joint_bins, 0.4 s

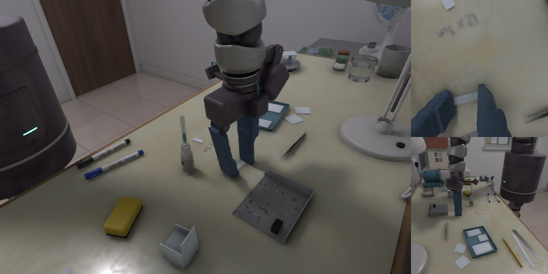R joints -48 21 19 19 -18 11 37, 527 293 762, 1 11 -99, 17 98 11, 36. Torso joints 223. Camera 743 -84 1127, -53 62 -58, 78 62 -5

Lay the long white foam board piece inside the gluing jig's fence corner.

140 127 117 131 125 123 218 80 128
